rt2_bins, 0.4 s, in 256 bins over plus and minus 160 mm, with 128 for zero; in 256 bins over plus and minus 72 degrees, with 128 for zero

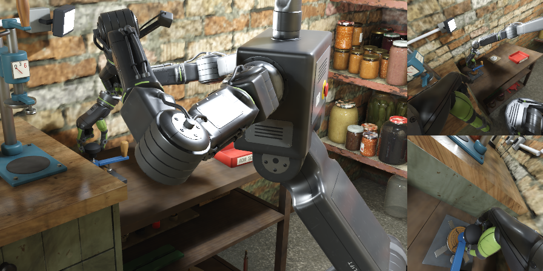R 629 -81 122, 0 0 -100, 63 78 0, 29, tips 15 16 124, 15 77 125, 7 45 63, -10 42 56, -22 41 51. L 289 227 409, -20 -26 -95, -77 64 -1, 72, tips 15 12 123, 15 -106 124, 6 -44 74, -10 -40 66, -21 -39 60. Base. Camera -223 1167 750, 33 -87 -37, -93 -36 1

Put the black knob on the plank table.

0 118 123 143 128 128 128 217 128 128 128 128 128 128 128 128 128 128 128 128 128 128 128 128 128 128 128 128 128 64 128 128 128 128 128 128 128 128 128 128 128 128 128 128 128 128 128 128
